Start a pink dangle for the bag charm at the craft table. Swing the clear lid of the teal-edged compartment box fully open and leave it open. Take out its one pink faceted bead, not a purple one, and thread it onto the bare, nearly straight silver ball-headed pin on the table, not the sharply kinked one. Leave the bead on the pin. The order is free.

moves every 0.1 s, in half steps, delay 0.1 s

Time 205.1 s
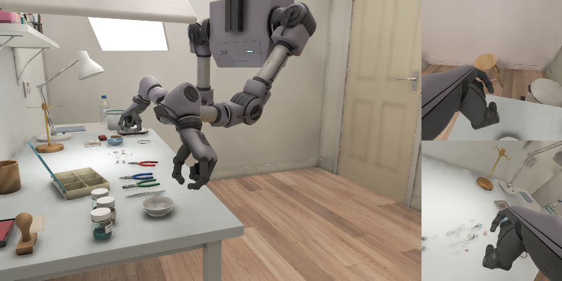C514 R413570582501600495412503548017t515524608i523568609m505544574r489540566l473537560e489548627 L486570419468593480421485559009t515471609i522437610m505457574r489460566l473463559e528535508

hold
hold
hold
hold
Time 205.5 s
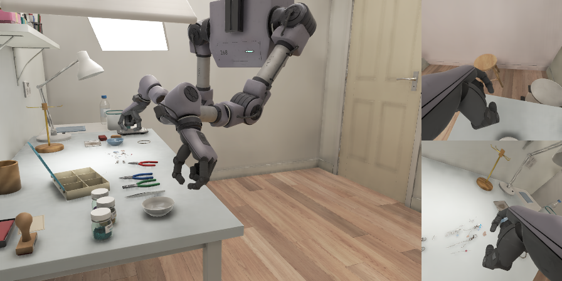C514 R412570582501600495412503548017t515524608i523568609m505544574r489540566l473537560e489548627 L486570419468593480421485559009t515471609i522437610m505457574r489460566l473463559e528535508

hold
hold
hold
hold
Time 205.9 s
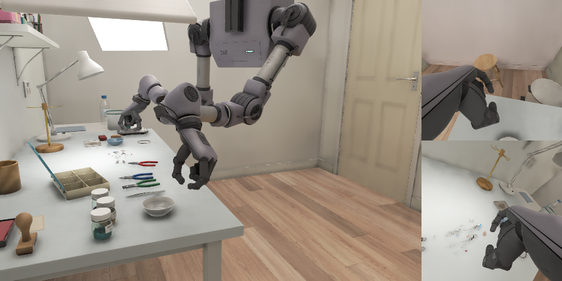C514 R412570582501600495412503548017t515524608i523568609m505544574r489540566l473537560e489549627 L486570419468593480421485559009t515471609i522437610m505457574r489460566l473463559e528535508

hold
hold
hold
hold
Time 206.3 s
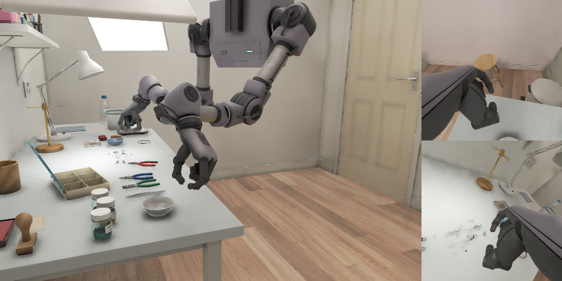C514 R412570582501600495412503548017t515524608i523568609m505544574r489540566l473537560e489549627 L486570419468593480421485559009t515471609i522437610m505457574r489460566l473463559e528535508

done
